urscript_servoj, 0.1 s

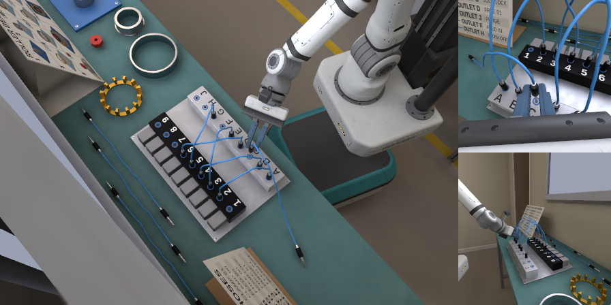R joints -2 3 139 100 33 -132, 505 136 116, 57 56 -60, 71 -70 2, 13. Torso joints 412. Base. Camera 760 547 1195, -16 -35 -92, -93 37 2
servoj([-0.0362, 0.0588, 2.4210, 1.7435, 0.5779, -2.3023])
rq_move(226)
set_torso([0.412])
set_base([0.000, 0.000, 0.0000])

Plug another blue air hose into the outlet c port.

servoj([-0.0355, 0.0596, 2.4198, 1.7366, 0.5795, -2.2937])
rq_move(255)
